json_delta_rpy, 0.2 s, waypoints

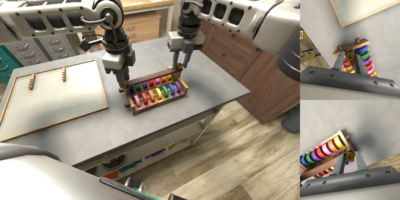R 548 38 121, 0 0 -100, 43 -90 0, 32. L 396 210 123, 0 0 -100, 99 11 0, 32. Base. Head 18 52. Camera 112 23 429, 59 19 -79, 31 -95 0

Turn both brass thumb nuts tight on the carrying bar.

{"right": {"position": {"x": 0.9, "y": -0.1, "z": 0.7}, "rotation": {"roll": 0.0, "pitch": -0.1, "yaw": -0.5}, "grip": 0.30}, "left": {"position": {"x": 0.2, "y": 0.4, "z": 0.4}, "rotation": {"roll": 0.0, "pitch": 0.0, "yaw": -0.5}}, "head": {"pan": -0.1, "tilt": 0.0}}
